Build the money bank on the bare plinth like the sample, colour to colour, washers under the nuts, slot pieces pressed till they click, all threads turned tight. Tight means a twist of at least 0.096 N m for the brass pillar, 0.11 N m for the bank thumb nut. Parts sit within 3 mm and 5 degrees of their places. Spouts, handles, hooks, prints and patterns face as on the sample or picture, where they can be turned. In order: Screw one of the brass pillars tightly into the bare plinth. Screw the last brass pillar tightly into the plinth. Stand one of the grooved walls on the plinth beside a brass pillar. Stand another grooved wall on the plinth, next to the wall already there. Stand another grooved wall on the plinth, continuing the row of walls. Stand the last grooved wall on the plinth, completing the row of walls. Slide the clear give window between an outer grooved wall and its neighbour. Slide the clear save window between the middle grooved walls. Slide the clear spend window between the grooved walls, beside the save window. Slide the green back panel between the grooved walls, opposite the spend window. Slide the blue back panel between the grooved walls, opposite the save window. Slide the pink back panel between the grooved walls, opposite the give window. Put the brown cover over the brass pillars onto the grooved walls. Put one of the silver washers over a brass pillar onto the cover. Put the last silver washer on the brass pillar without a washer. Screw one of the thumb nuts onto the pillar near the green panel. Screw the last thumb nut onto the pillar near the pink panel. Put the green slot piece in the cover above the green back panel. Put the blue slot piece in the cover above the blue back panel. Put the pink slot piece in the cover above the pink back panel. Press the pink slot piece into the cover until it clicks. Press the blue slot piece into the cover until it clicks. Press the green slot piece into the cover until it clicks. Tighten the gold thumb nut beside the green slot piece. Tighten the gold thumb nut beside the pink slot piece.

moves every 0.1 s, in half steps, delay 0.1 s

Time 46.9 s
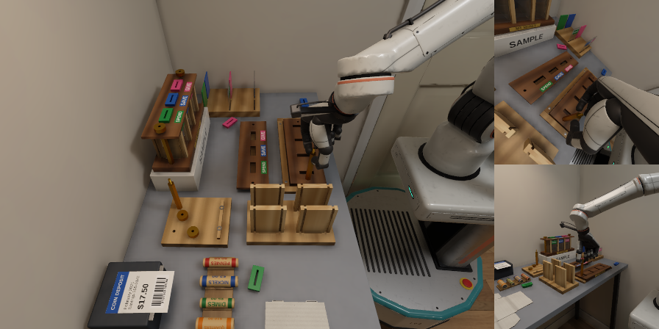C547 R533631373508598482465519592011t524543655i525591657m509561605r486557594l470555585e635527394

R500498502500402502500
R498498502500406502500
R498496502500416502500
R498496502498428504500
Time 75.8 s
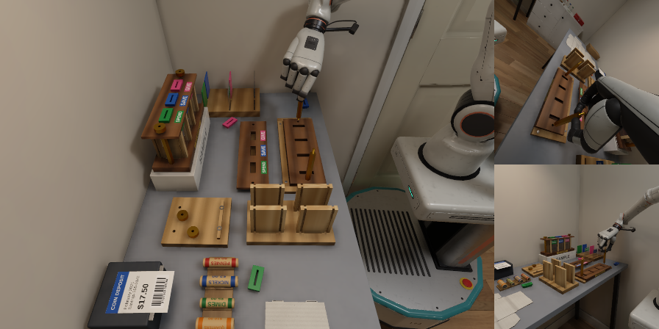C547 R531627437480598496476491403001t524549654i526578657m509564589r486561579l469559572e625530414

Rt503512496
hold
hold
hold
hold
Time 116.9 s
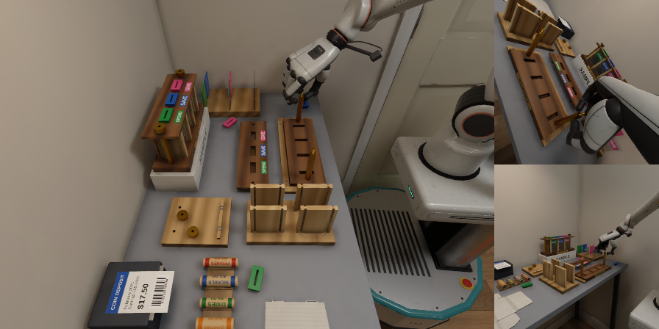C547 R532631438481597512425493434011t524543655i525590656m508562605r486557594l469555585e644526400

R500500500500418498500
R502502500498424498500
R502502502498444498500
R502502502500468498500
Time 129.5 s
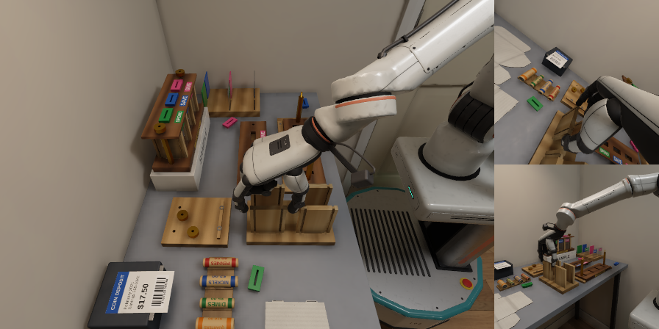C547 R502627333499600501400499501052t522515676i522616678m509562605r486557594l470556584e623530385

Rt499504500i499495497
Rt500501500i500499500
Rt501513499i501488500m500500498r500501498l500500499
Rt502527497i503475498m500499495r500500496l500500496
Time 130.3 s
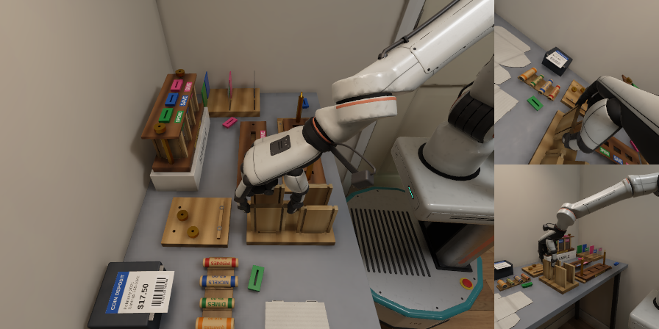C547 R502623333499600500400499501047t522518676i521612677m509561597r486557587l470557578e623530386

R502458502m500500496r500501496l500501497
R502470502m500500496r500501496l500501497
R500484502m500500496r499501496l500501497
Rm500501496r499501497l500501497
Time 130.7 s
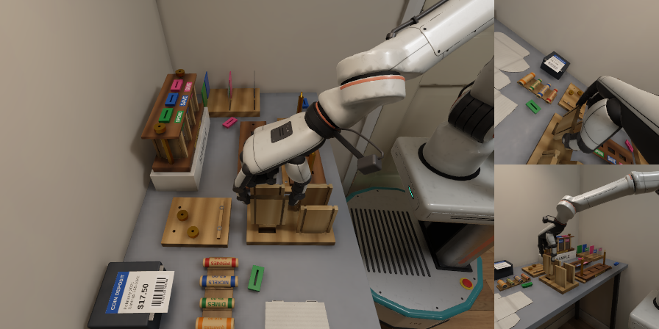C547 R502618333499600501400499501047t522518677i520612677m509561592r486558582l470558574e625529387

hold
Rm500502498r500502498l500501499
R502496502
R502484502
R502466502r499502499
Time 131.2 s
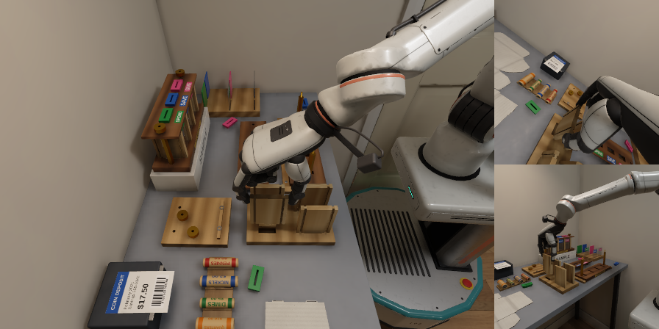C547 R502618333499600501400499501048t522518677i520612677m509563589r486560580l469559573e625529387

R502440502
R502422502
R504416502
R502424502
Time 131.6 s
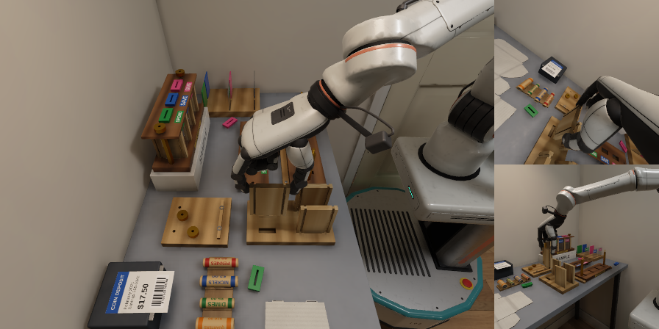C547 R502604333499600500400499501048t522518677i520612677m509563589r485561580l469559573e627529388

R502440502
R502460502
R502480502t501538493
hold
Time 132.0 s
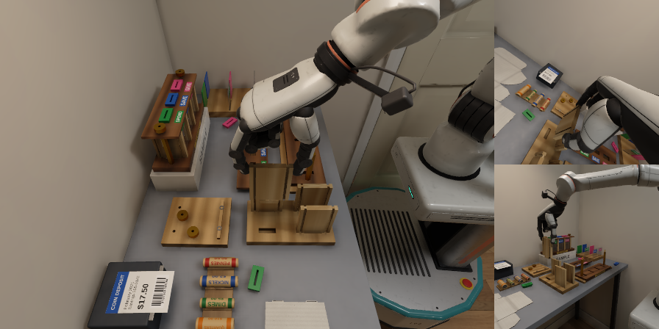C547 R502593333499600501400499501048t522518677i520612677m509563589r485561580l469559573e627528388

hold
B499500500
B491499500
B476498500
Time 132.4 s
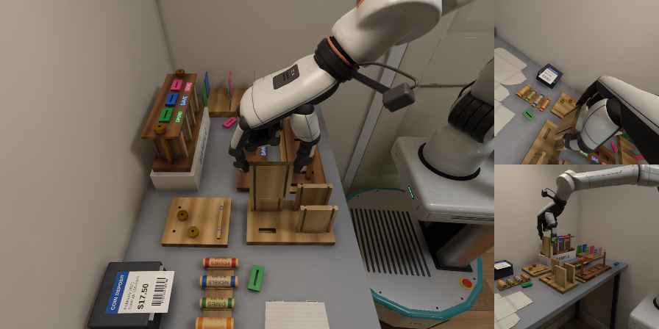C547 R502593333499600501400499500048t521518677i520612677m509563589r485561580l469559573e629528388

B463497501
B459497501
B467498500
B483499500
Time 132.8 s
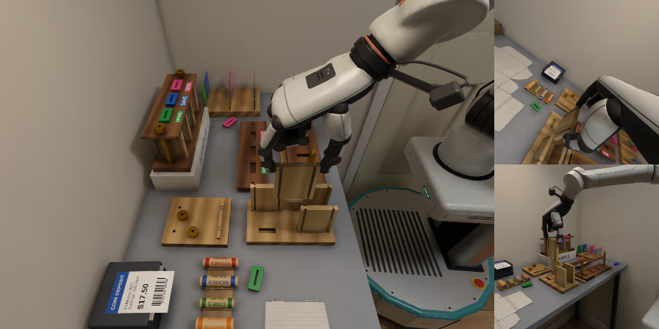C547 R519593333499600501400499500048t521518677i520612677m509563589r485561580l469559573e645528388

hold
hold
hold
hold
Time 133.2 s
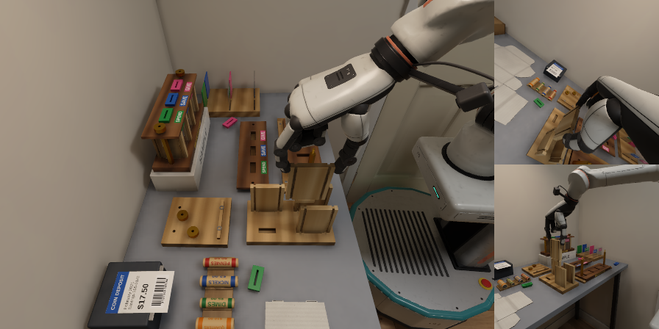C547 R520593332499600501400499500048t521518677i520612677m509563589r485561580l469559573e645528388

hold
hold
hold
R502474504
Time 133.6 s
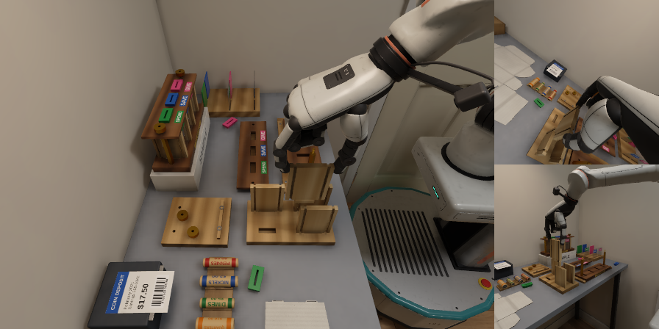C547 R520593332499600501400499500048t521518677i520612677m509563589r485561580l469559573e646528388

R501446512
R496424532
R492422556
R493436580
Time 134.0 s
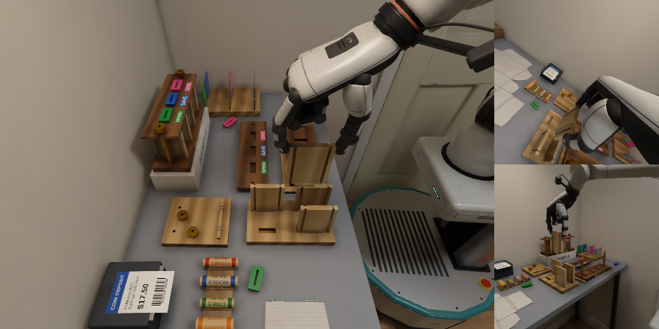C547 R519579339499600501400499500048t521518677i520612677m509563589r485561580l469559573e646528389

R500458596
R515468603
R536474600
R550484595
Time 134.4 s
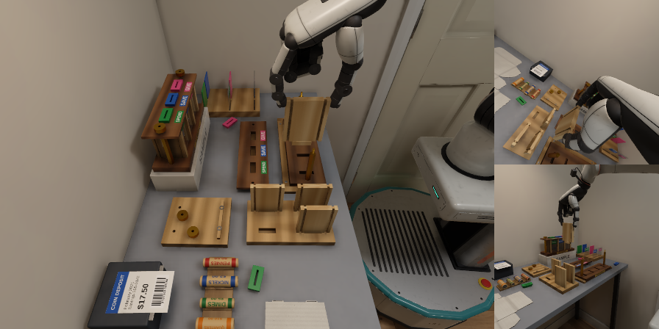C547 R521572360499600500400499500048t521518677i520612677m509563589r485561580l469559573e654527395

R556500590502500498500
R549534573
R537570552
R522598533
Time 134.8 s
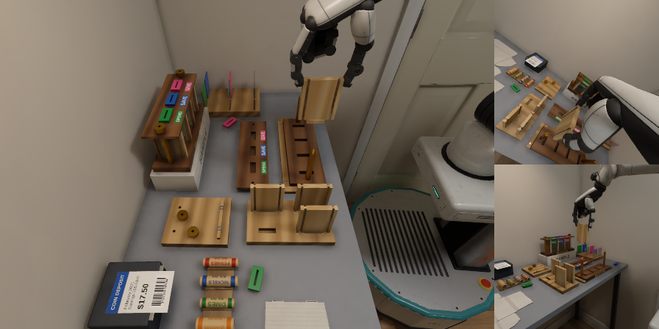C547 R531579377499600500400499500048t521518677i520612677m509563589r485561580l469559573e667526398

R511604517
R505608508
R502606502500498500500
R500606500
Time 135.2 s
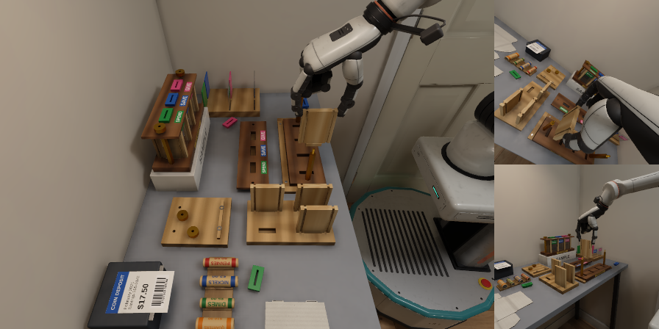C547 R533603379500600500400500499048t521518677i520612677m509563589r485561580l469559573e668526398

R500602500
R502582500
R502556500
R502526500
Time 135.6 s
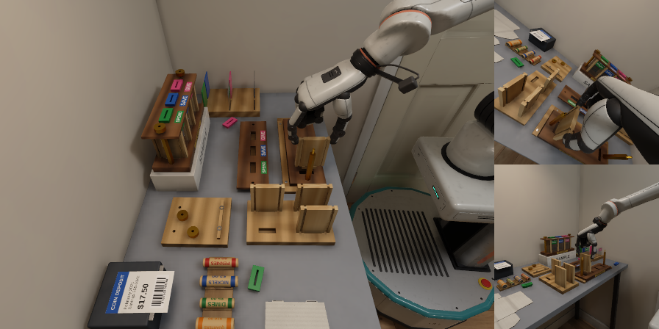C547 R533621379500600500400500499048t521518677i520612677m509563589r485561580l469559573e664526398

hold
hold
hold
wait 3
R500500500
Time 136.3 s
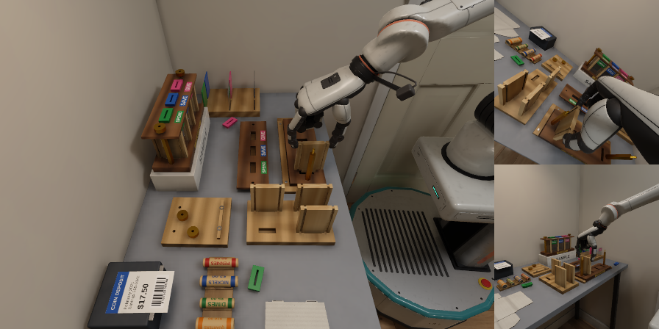C547 R533622379500600500400500499048t521518677i520612677m509563589r485561580l469559573e664526398

hold
R500498500
hold
hold
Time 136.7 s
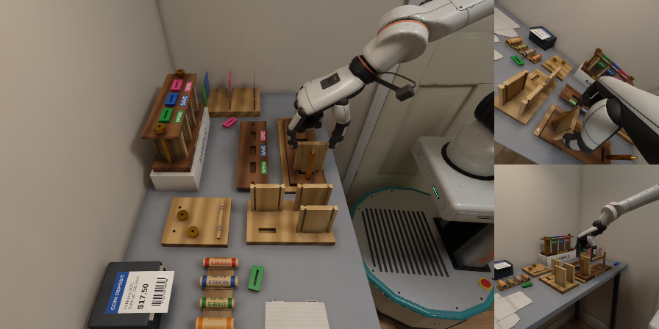C547 R533622379500600500400500499048t521518677i520612677m509563589r485561580l469559573e664526398

hold
hold
Rt501538493
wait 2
R498502500
R496504498
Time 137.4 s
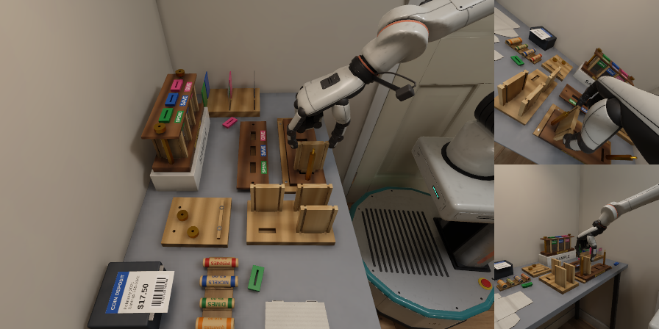C547 R533622379500600500400500499048t520518677i520612677m509563589r485561580l469559573e664526398

hold
R500500500
R502506502
R502512502
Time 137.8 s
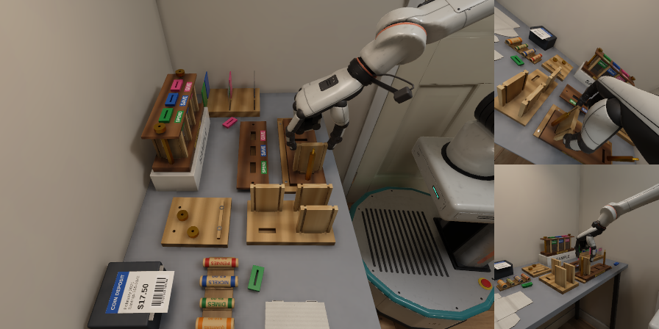C547 R532623378500600500400500499048t520518677i520612677m509563589r485561580l469559573e663526398

R502518502
R502524502
R504526502
R504520502
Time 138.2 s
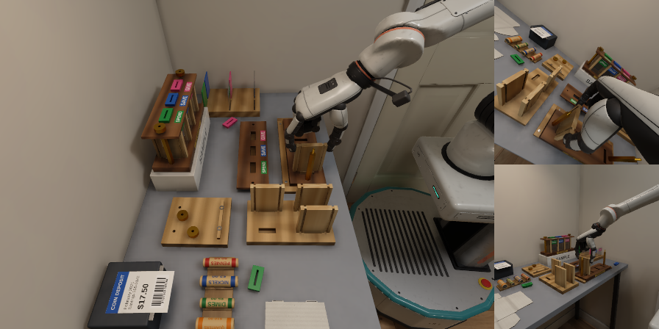C547 R532626378500600500400500499048t519518677i520612677m509563589r485561580l469559573e662526397

R502514502
hold
hold
hold
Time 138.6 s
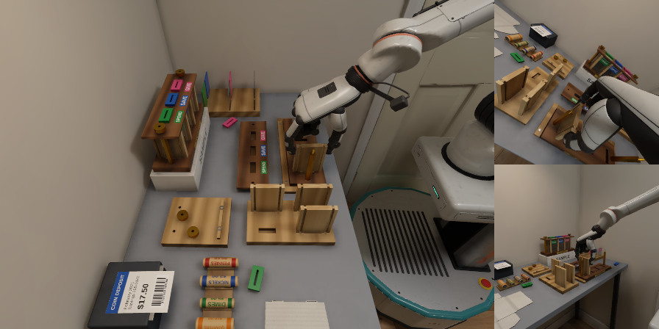C547 R532627378499600500400499499048t519518677i520612677m509563589r485561580l469559573e661526397

hold
Rt504538493i505466493
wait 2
R504502502
R504496502
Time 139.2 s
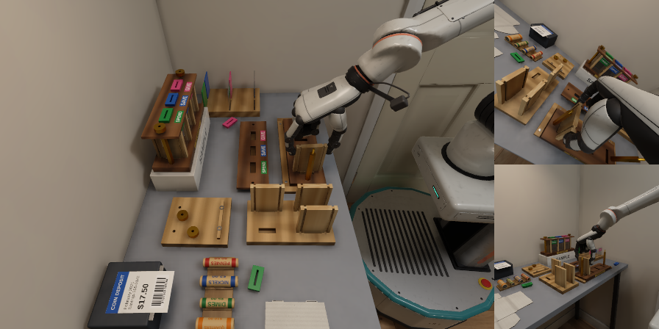C547 R532627378499600500400499499048t519518677i523612677m509563589r485561580l469559573e662526397

R502494502
R500492500
R500492500
Rt505538493
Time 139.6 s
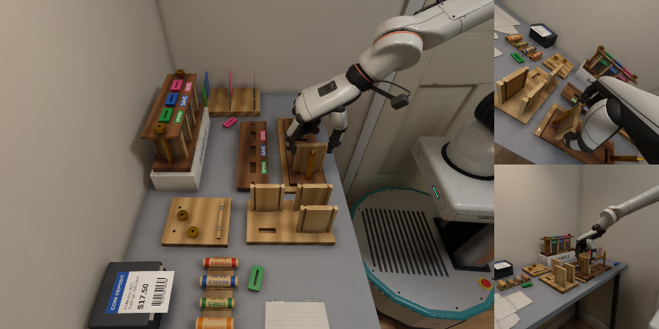C547 R532626378500600500400500499048t519518677i523612677m509563589r485561580l469559573e662526397

hold
hold
hold
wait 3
R502498506498504502500
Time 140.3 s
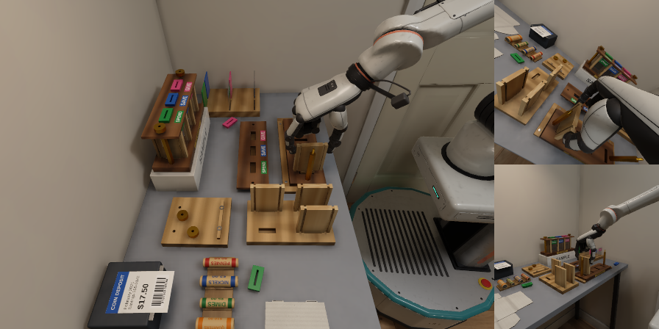C547 R532626378500600500400500499048t521518677i523612677m509563589r485561580l469559573e662526397

R503496508494508502500
R504496506t505538493i502466493
hold
hold
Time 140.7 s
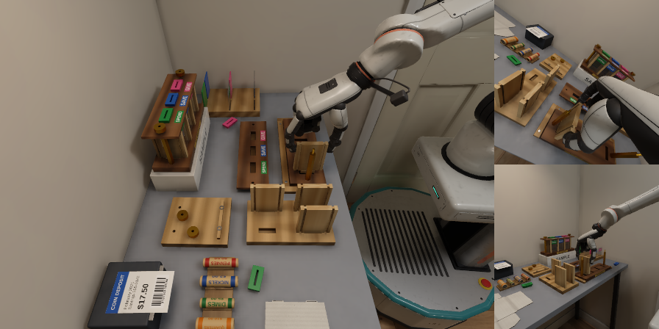C547 R532626379499600497400499503048t522518677i521612677m509563589r485561580l469559573e663526398

hold
hold
hold
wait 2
R502500502500494502500
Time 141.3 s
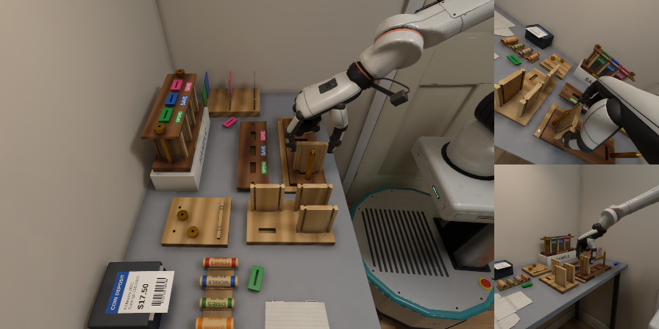C547 R532626379499600498400499503048t523518677i521612677m509563589r485561580l469559573e663526398

R500500502500490502500
R500498502500494500500
Rt501538492
hold
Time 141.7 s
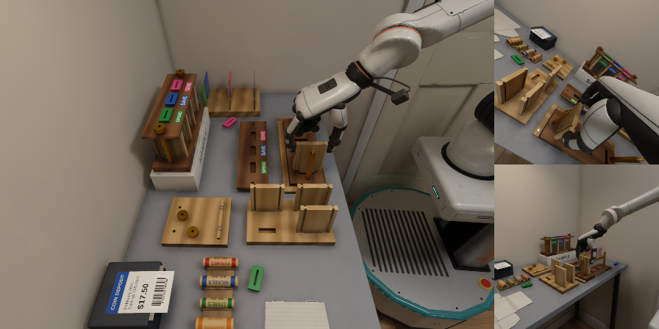C547 R532626379499600498400499498048t523518677i521612677m509563589r485561580l469559573e663526398

hold
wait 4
R502500500
R502504500
R502510500
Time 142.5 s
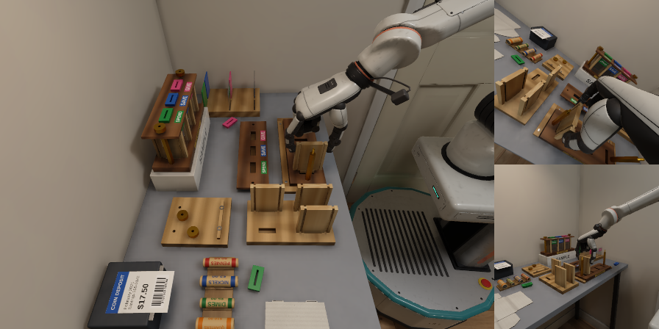C547 R532627379499600498400499498048t522518676i521613677m509563589r485561580l469559573e663526398

R502514500
R502516500
R502518502
R502520502
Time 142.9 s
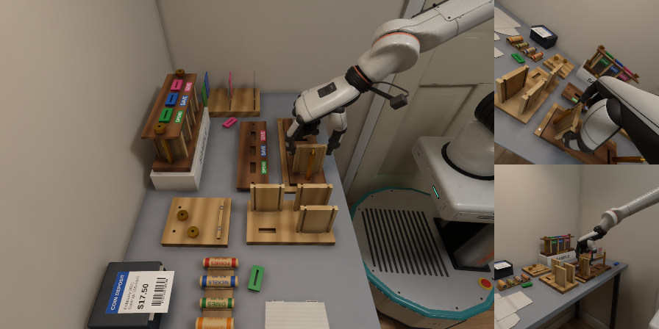C547 R532629379498600498400498498048t522518676i521612677m509563589r485561580l469559573e662526398

R502522502
hold
R502514500
hold
Rt501538493i505465493
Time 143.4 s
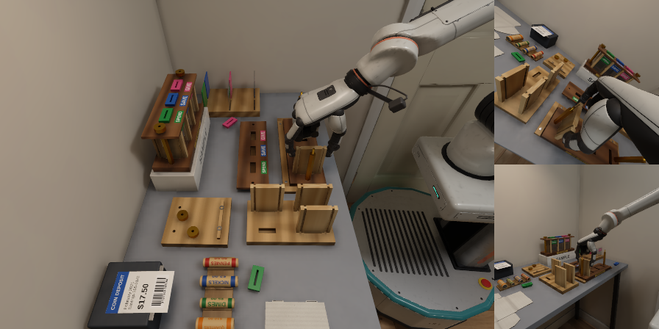C547 R532630379498600498400498498048t522518676i522612677m509563589r485561580l469559573e661526397

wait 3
R502506500t500519498i501482498
R502500500t501500500i499500500
R502500500t500499500i500501501
R502500500t500499500i501501501
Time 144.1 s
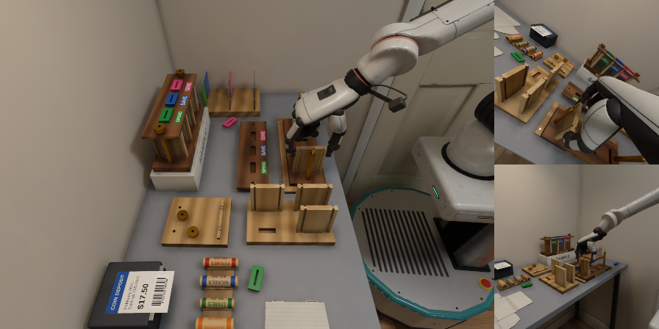C547 R532630379499600498400499498051t522516676i521615677m509563589r485561580l469559573e661526397

Rt500499500i501501501
R500496500t500498500i500501500
R500476500t500492500i500508500m500499506r500497504l501498503
R500456498t500490500i500512500m500498510r501496505l500498504
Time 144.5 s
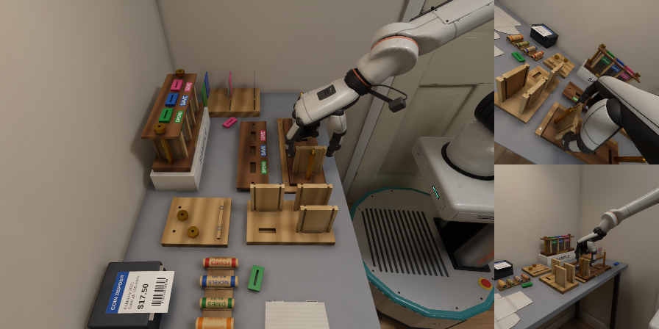C547 R532628379499600498400499498056t521513676i521618678m509563591r485560581l469559573e662526398

R497452480i500509500m500498510r500500507l501497508
R489462459502500500500t500497500m500500508r500499505l500499505
R470474436502502500500m500501506l501500503
R451484423r500500503l501500502
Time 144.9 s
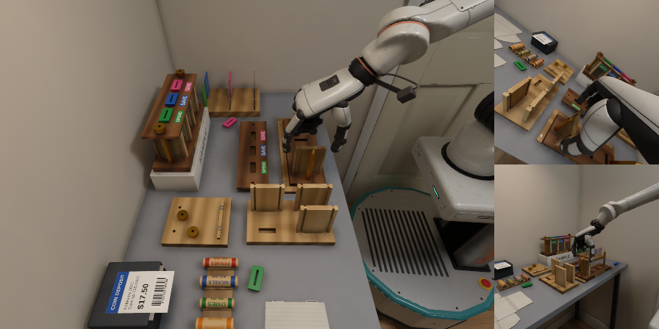C547 R527620368498600499400498499067t521506676i521627678m509562604r486557588l469556580e660526397

R433490426502502500500m500500502r500500503l501500502
R420492433r500500503l500500502
R414496438500502500500r500500503l500500502
R419500447r500500503
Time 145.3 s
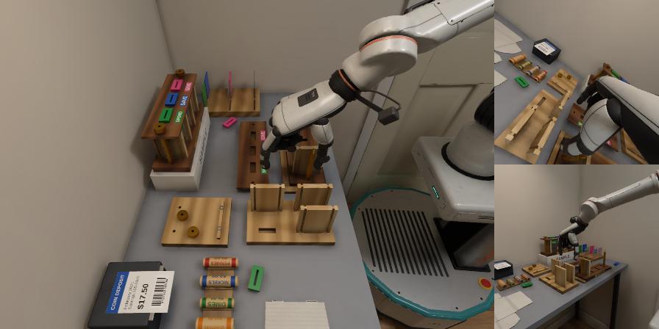C547 R512619354500600500400500501067t521506676i521627678m509562605r486558592l469556583e642529391

R438506462l501499502
R460512475500500504500
R483508491
hold
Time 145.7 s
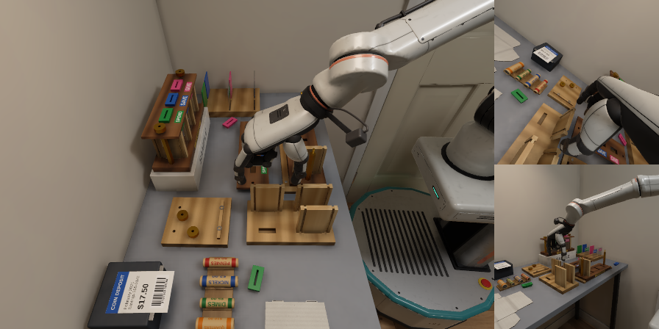C547 R502621348500600501400500501067t521506676i521627678m509562605r486557594l470555585e631533386

hold
R502498502
hold
hold
